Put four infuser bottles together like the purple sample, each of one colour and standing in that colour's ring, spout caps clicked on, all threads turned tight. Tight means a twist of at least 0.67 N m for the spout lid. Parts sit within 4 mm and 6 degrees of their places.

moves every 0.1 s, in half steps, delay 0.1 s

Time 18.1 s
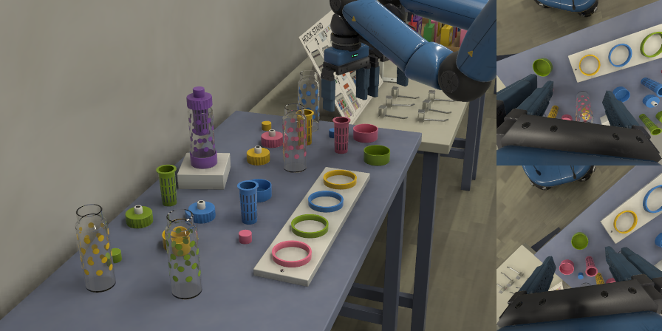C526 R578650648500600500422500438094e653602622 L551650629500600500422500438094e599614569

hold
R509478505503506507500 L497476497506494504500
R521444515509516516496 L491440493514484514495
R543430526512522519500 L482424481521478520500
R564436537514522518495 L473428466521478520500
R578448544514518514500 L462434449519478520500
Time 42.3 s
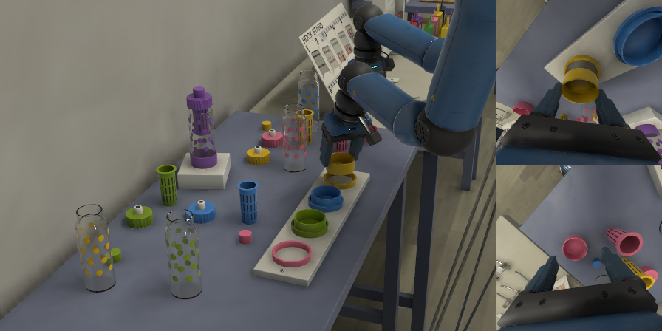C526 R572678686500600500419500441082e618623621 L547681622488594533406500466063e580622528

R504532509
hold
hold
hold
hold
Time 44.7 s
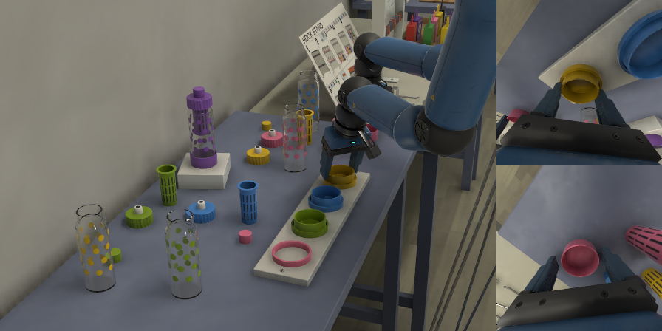C526 R573694689500600500417501444082e617622623 L547689622489594533406500467067e580622528

hold
L500498500
hold
hold
hold
R500496500500500500490 L500496500
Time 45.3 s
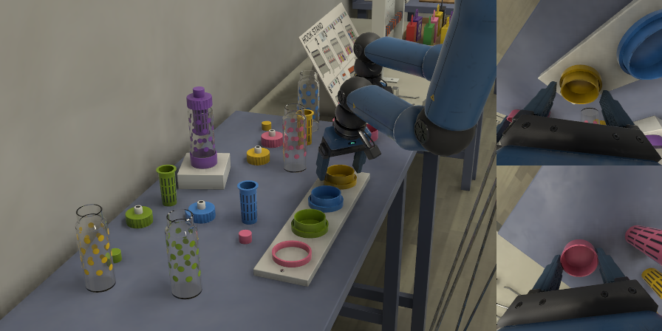C526 R573694689500600500417501444064e617622623 L547689622489594533406500467082e580622528

R500482500 L500472500
R503466497 L499448498500498500500
R516458487500498500500 L490446487500494500500
R530458474500496500500 L477454471500492500495
R533470451500490500500 L457464451500486500500
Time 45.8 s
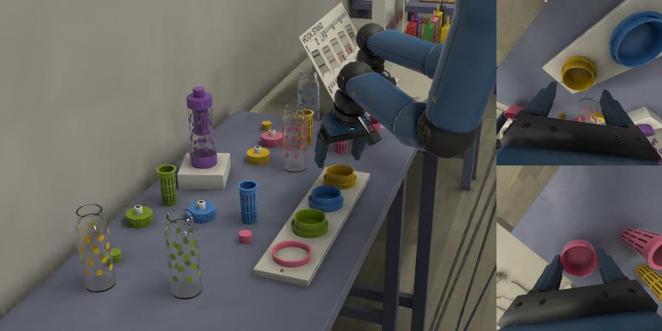C526 R575687687500600501418501443064e619623621 L545680620488594533407500464082e580623527

R529486426500484500500 L441472434500480500500
R516492410500480500500 L434476424500476500500
R502492403498478501500 L432476423498476501500
R490492402497476499500 L432478423498476501500
R481492401499474498500 L433478425498476501500
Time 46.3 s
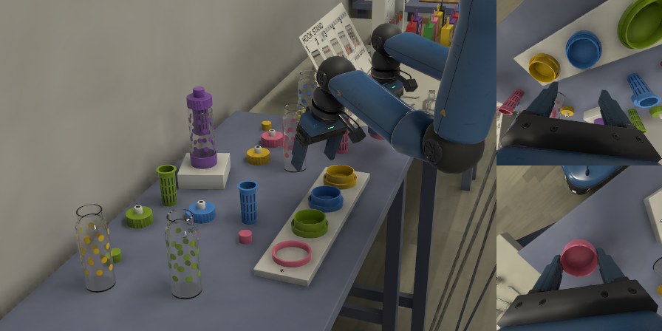C526 R579683662500600501431501428064e632626602 L527671599481594529417501444077e581625515

R472492401498472501500 L433476425498474501500
R468492401498472501500 L432476423500474500500
R464492402498472501500 L432476423500476500500
R460492402498472501500 L434476422498476501500
R456492403498472501500 L434476422498476501500
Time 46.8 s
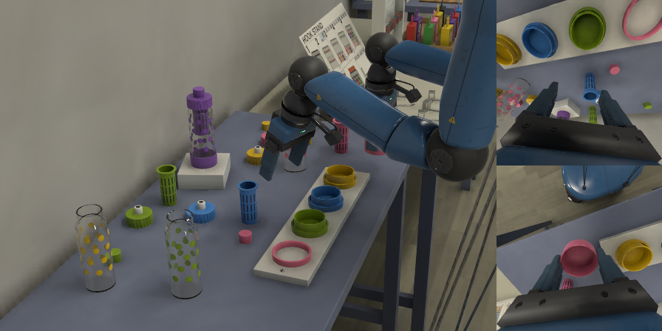C526 R570680635500600501452501412064e640626597 L508664577475594524432501427077e580626511

R454492404498474501500 L433478425498476501500
R452494405498474501500 L433476425498476501500
R449496407498472501500 L432476423498476501500
R447498407498472501500 L432476423500476500500
R446500406498472501500 L432476423501474502500
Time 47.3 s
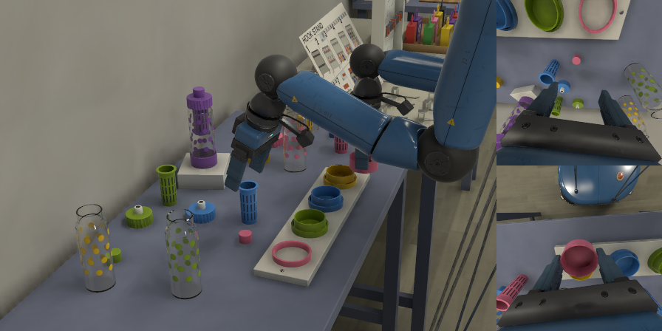C526 R559679611500600501474501403064e639626600 L491659558471594518448500414077e576625510

R444500406498472501500 L434476422498474501500
R443498407498472501500 L434476422498476501500
R441498408498472501500 L435480426498476501500
R441500408498472501500 L437486425498476501500
R441500408498472501500 L436490423500476500500
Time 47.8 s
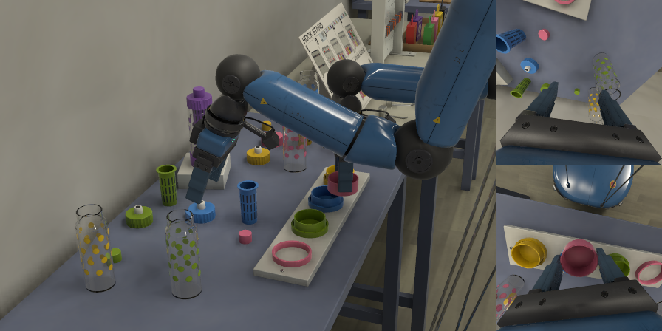C526 R542679584500600501503501400064e621626599 L471653535467594510472500404077e564622509

R439498409498472501500 L438494427500478500500
R439498409500472500500 L460496454498486501500
R439498409500472500500
R440500412498474501500
R441502414498474501500
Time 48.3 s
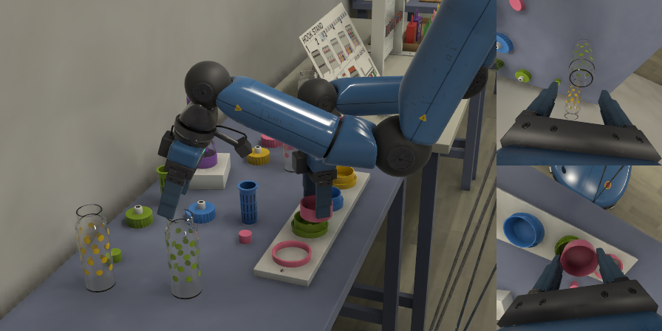C526 R526679559500600501529501404064e600620588 L463652525466594506483500402077e558620508

R443512418498474501500
R446520425498476501500 L500500500
R465516454498486501500
hold
hold
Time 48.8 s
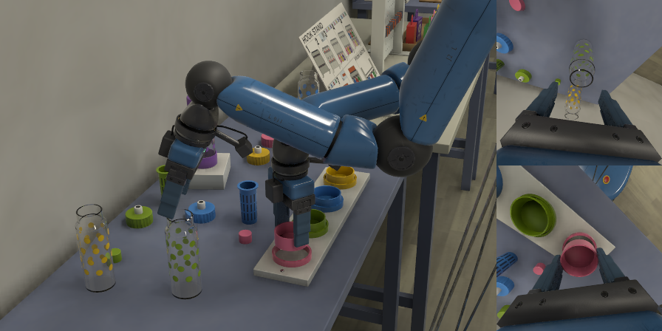C526 R515683543500600500545500410064e586611579 L462652524466594506482500402077e558620508

hold
hold
hold
L499500498
hold
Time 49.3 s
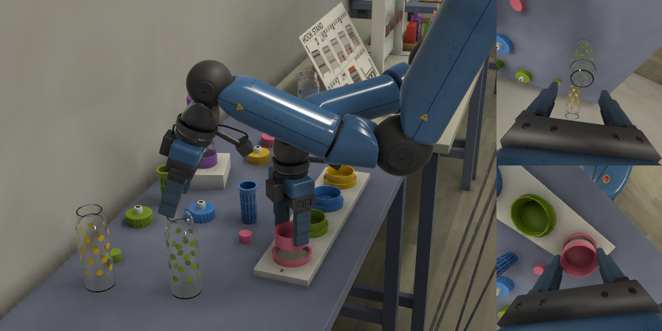C526 R515683544500600500544500410064e586611579 L463652525466594506482500402077e558620508

L502498499
hold
hold
hold
R501514497 L502520499
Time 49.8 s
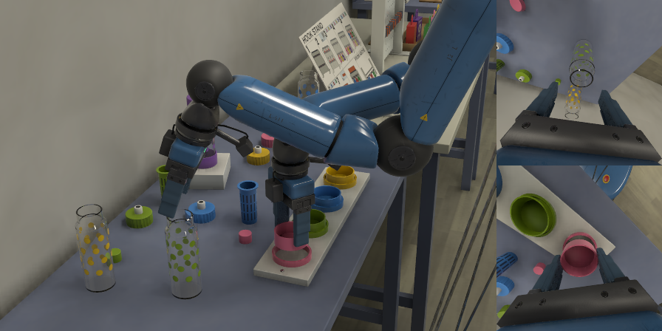C526 R515683544500600500544500410064e586611579 L463651525466594506482500402077e558621508

R501528497 L501542497
R502528499 L501570497
R502522499 L500586500
R500518500 L501572502
R500514500 L503544501
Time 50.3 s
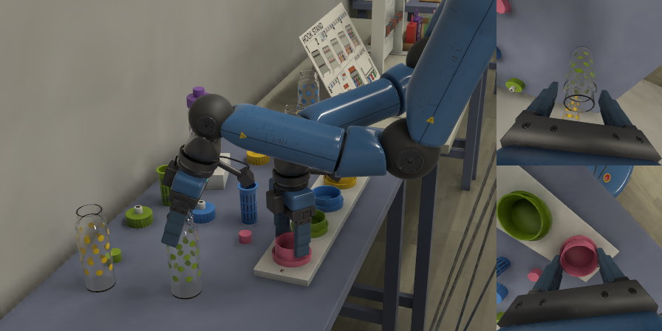C526 R516689544500600500544500410064e585610578 L463669524467594506482500402077e561622507

R500508500 L502520499
hold
L500500500
hold
R501500502500500500518 L500500500500500500471
hold
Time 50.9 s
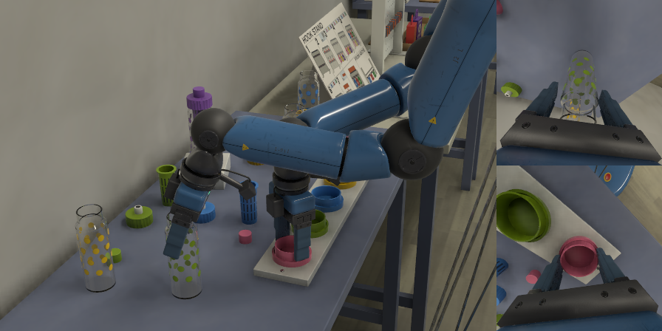C526 R516690544500600500544500410064e585609578 L463672524466594506482500402077e562622507

hold
hold
hold
hold
R499496498 L500496500500500500490
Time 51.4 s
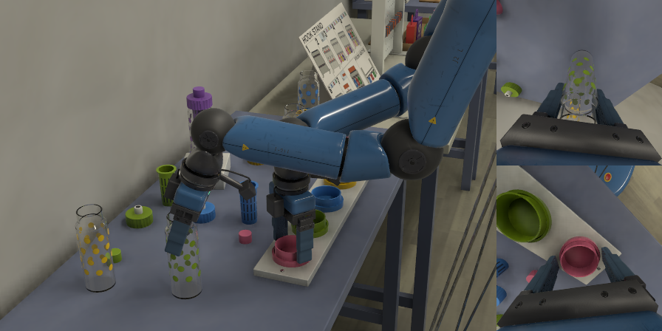C526 R516690544500600500544500410082e585610578 L463672524466594506482500402057e562622507

R499472498 L500482500500500500490
R501446502 L501464502
R503444518500504500500 L514456513500504500500
R503452538499510503495 L533456525500510500500
R504460566498516505500 L558466543500516500500
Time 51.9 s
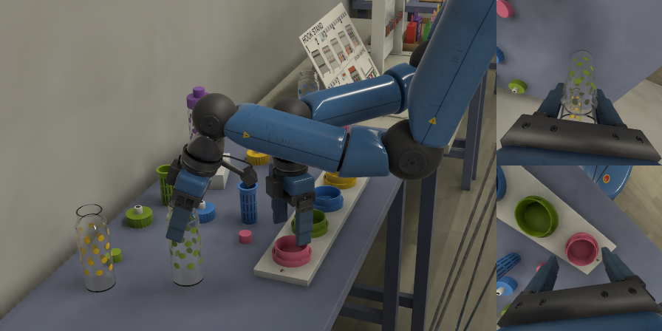C526 R515679548498600499541500409082e589613581 L466663527466594507479500402057e563622508

R506466589497520508500 L577478558500522500500
R507468602498524510500 L585484566500526500500
R507470602498524510500 L588484567502526499500
R507470602499524509500 L588484567502526499500
R504470601499524509500 L587486565500528500500
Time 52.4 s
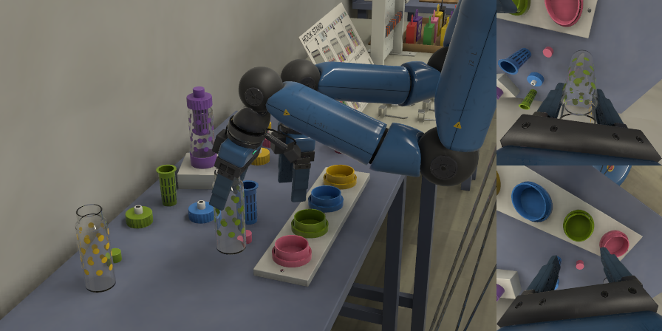C526 R517670574489599498521500402077e600620594 L489658544469594515457500410057e579626507

R504470601499524509500 L586486563500528500500
R505470602499524509500 L584486564502526499500
R505468602499524509500 L587488565501526497500
R505468602501524508500 L588490569499526498500
R504470601502524510500 L588492569500526500500
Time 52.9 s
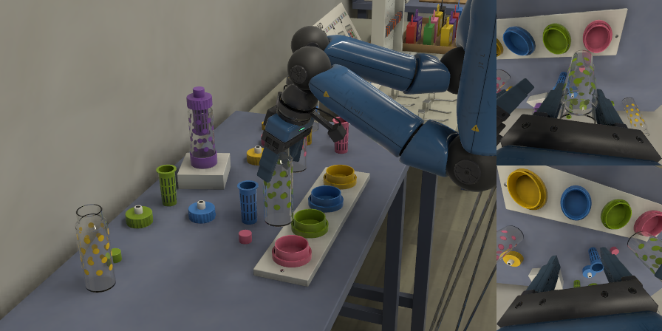C526 R518662599481598499501500400077e606623600 L510655560473594521438500421057e587626504

R504468601502524510500 L583494562502526499500
R504468601502524510500 L553506536502516499500
R506470600504524509500 L519514514
R505478598503524507500 L501512502
R503484599503522507500 L498504501
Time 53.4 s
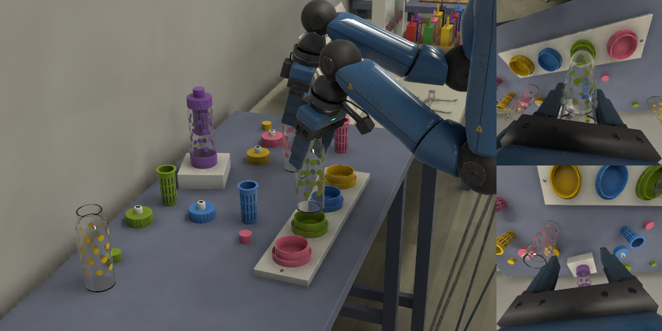C526 R520653630473596507476500403077e609623607 L524656571476594525428500431057e591626501

R505490602504524509500 L500502500
R505494598504524509500
R505496561502514506500
R502498519
hold
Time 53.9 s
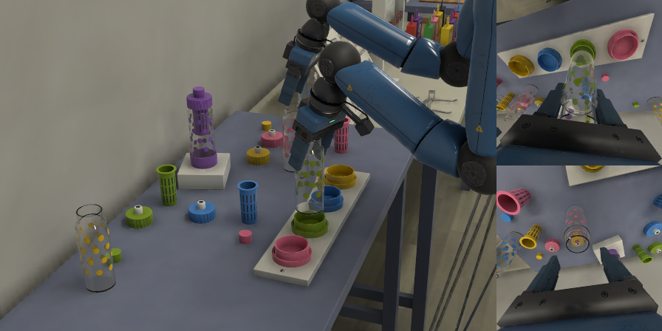C526 R521652649468594513461500408077e609623611 L524656571476594525428500431057e591626501

hold
hold
hold
hold
R501500497
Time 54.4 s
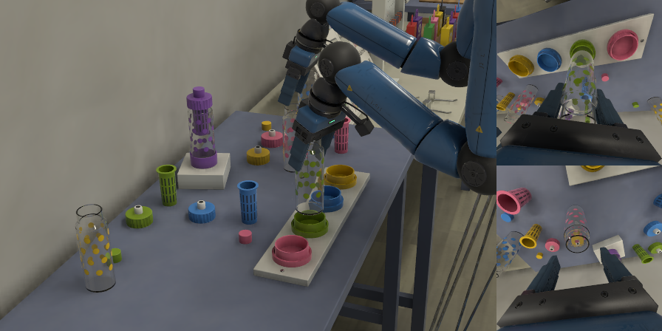C526 R521652649469594513461500408077e609623611 L524656570476594525428500431057e591626501

L500498500
hold
hold
R500518500 L502514499
R501542502 L502528499
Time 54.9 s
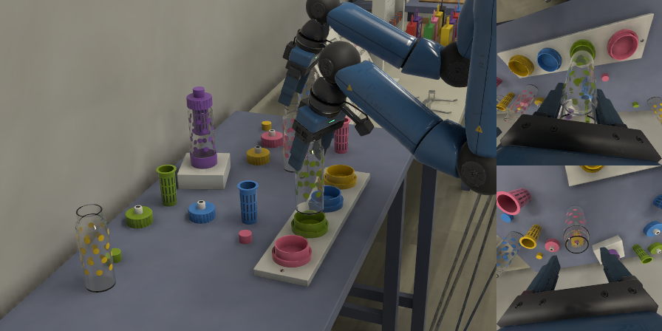C526 R521653648469594513461500408077e609623611 L524657571476594525428500431057e591626501

R500570500 L502532499
R500584500 L502526499
R502572499 L500514500
R502546499
R502520499
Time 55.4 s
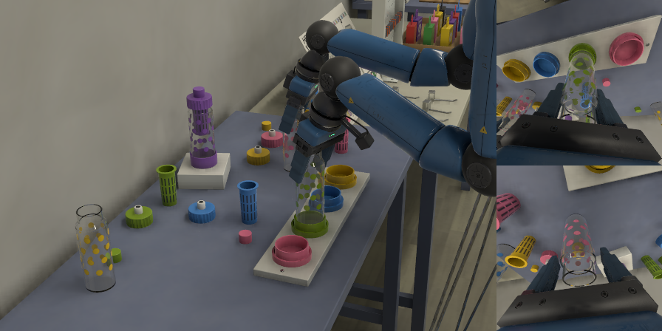C526 R521671648469594513461500408077e612624610 L524663570476594525428500431057e592626499

hold
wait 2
R500500500
hold
L500508500
L500524500
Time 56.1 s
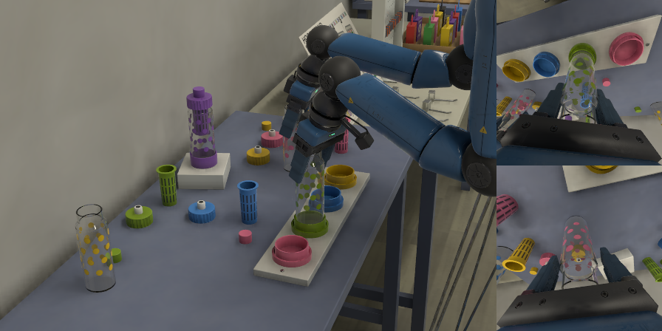C526 R521672648469594513461500408077e613624610 L524664571476594525428500431057e592626499

R500498500500500500471 L502526499500500500520
hold
hold
hold
L500500500
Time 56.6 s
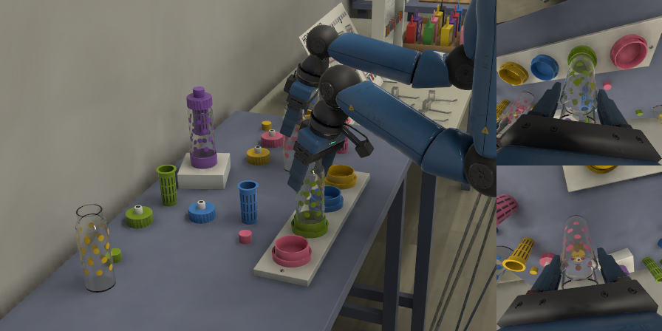C526 R521672648469594513461500408058e612624610 L525667570476594525428500431077e593626499

hold
R500490500501500502490 L500482500
R500474500501500502490 L500448500
R494460492500498500500 L500426500
R483454477500494500500 L500420500
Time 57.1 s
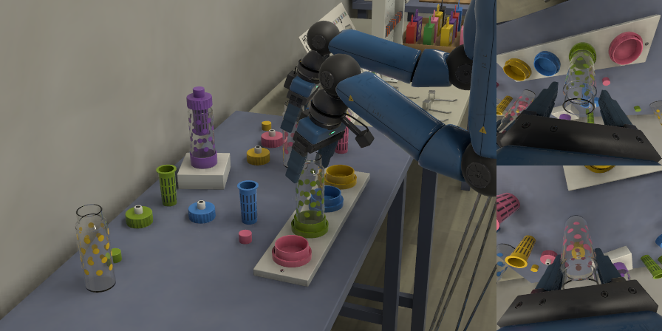C526 R520667648468594513462500408057e612624610 L525658570476594525428500431077e591626500

R470456456500486500500 L490428498
R454462433500478500500 L475444491500496500500
R447466418500474500500 L451464482500492500500
R449468413500472500500 L427488473501488502500
R457468410500470500500 L410502467503484501500
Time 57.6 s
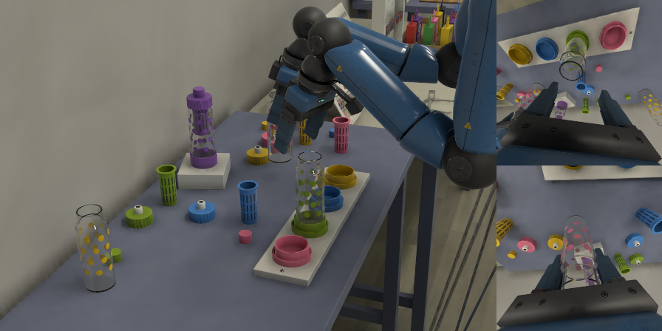C526 R509657629466594507481501402057e604622608 L514645567474593524432500427077e584626507

R462468407500470500500 L402506464503482503500
R467468408500468500500 L402506464502482504500
R472468405497468499500 L401506462502482504500
R478468405497470499500 L399506463502482504500
R487472405500470500500 L397506464500482504500
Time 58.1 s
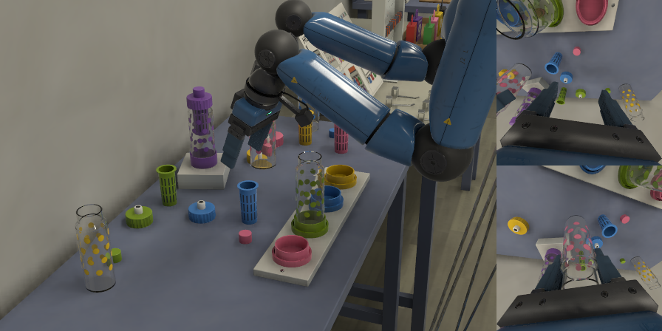C526 R500648604466594497511500401057e596619603 L487647557469592522445501417077e571624511

R493480403500468500500 L399506463501482506500
R498492400500468500500 L399506463502480506500
R505498400498468501500 L399506463502480504500
R512502401498470501500 L399506463500482504500
R520510404500470500500 L401506462501482506500
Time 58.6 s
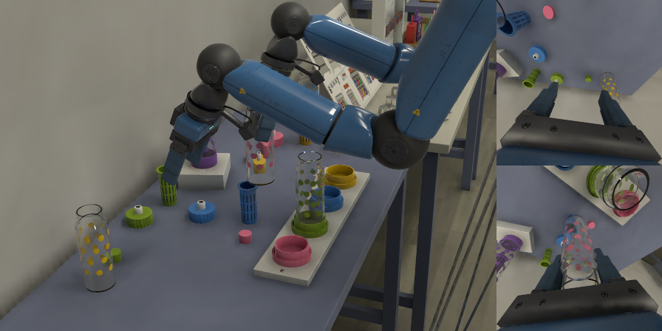C526 R500646576468594487540500408057e593618595 L459649547462591517460500408077e554618514

R525520406500470500500 L401506462502482506500
R529528407498472501500 L399506463502482504500
R534528407498472501500 L399504463500482504500
R539524409500472500500 L399504463500482504500
R544514411499472498500 L399506463501482506500
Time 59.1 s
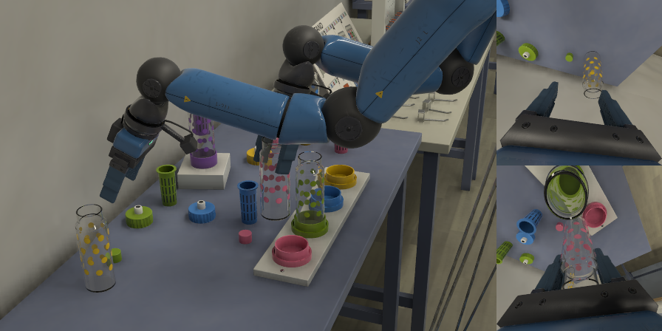C526 R508652553472594479561501421057e597618590 L434650537457590512474500403077e539610514

R536512432499478498500 L425504472500486504500
R517516469500490500500 L467500488
R506514493 L494498501501498502500
hold
R502500504
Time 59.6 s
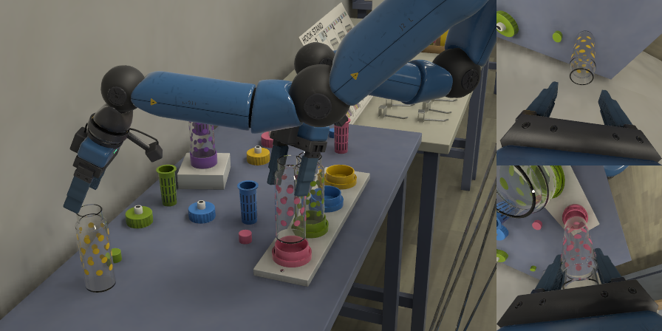C526 R514656541475594476570500429057e599619587 L421651532455589508482500402077e526600513

hold
L500502500
hold
hold
L500500500
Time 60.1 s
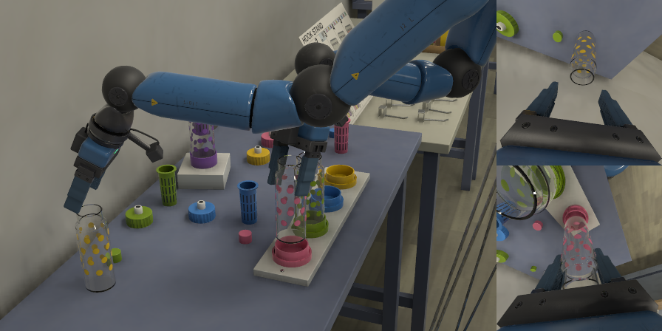C526 R513656541475594476570500429057e599619587 L421651532455589508482500402077e527600513

hold
hold
R500512500 L500518500
R502526499 L499542498
R503530501 L499570498
R503528501 L500584500
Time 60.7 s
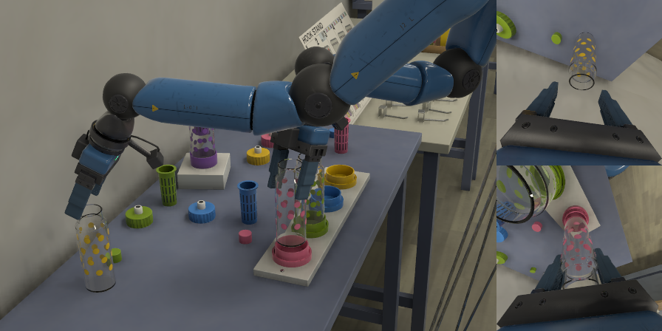C526 R514660541475594476570500429057e600619587 L421658532455589508482500402077e526599513

R501516502 L503570501
L503546501
L500520500
L500506500
hold
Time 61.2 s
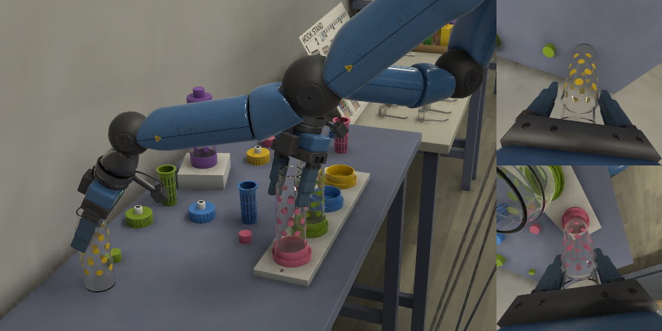C526 R514662542475594475570500429057e601620588 L421671532454589508482500402077e523597514

hold
R503480501
R503458501
R499464498
hold
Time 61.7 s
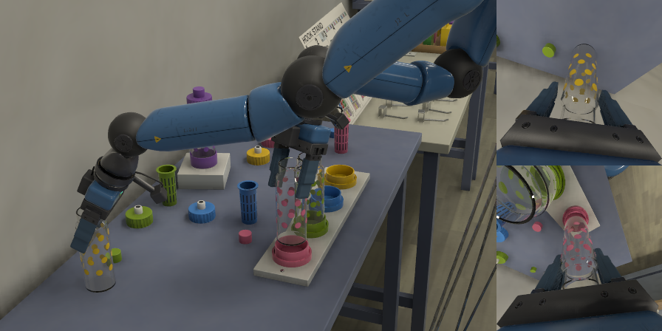C526 R514656542475594476570500429057e600619587 L421672532455589508482500402077e523597514

hold
R500498500
hold
hold
R501498502
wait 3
R500514500
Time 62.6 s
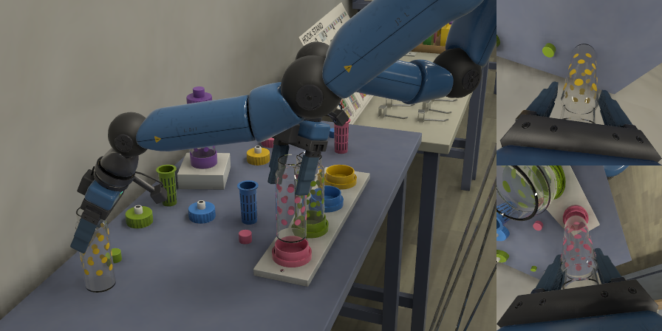C526 R514656542475594476570500429057e600619587 L421672532455589508482500402077e523597514

R500528500
R500530500
R503526501
R503514501
hold
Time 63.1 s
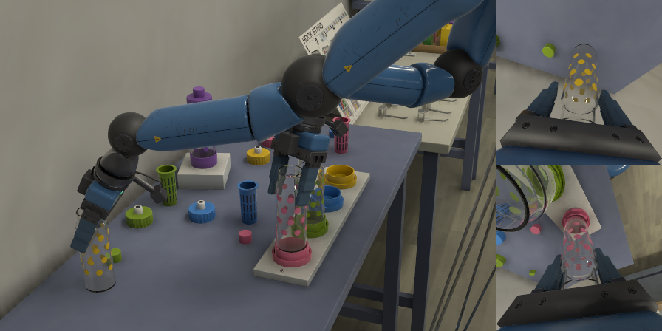C526 R514662542475594476570500429057e601620588 L421672532455589508482500402077e523597514

hold
R500516500
R500528500500500500520 L502500499500500500471
R500520500
hold
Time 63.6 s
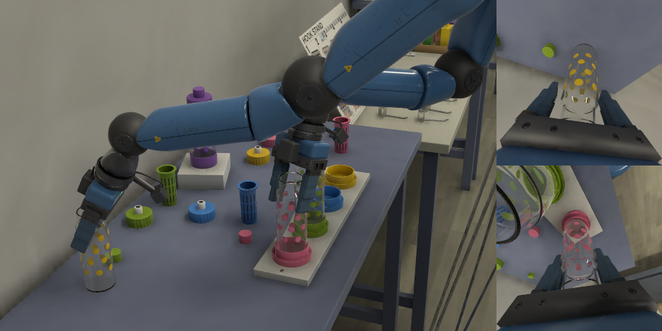C526 R514667542476594476570500429057e601620588 L421672532455589508482500402077e523597514

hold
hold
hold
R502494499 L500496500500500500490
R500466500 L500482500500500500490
